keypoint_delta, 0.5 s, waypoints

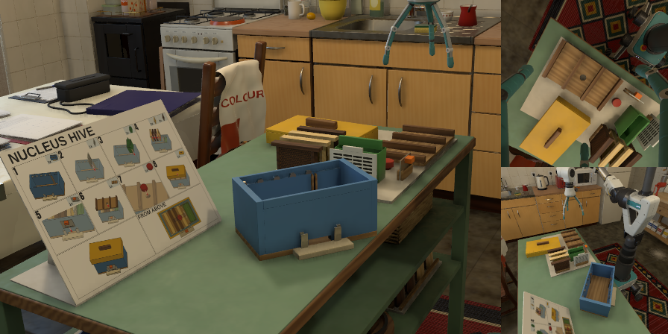R 432 369 1809, 0 100 0, -48 0 -88, 175, tips 0 -96 200, 83 48 200, -83 48 200. Base. Camera 631, -2 34 94, 100 5 0

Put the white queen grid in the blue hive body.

R526558508487500477512500523t500516500i485492500m515492500
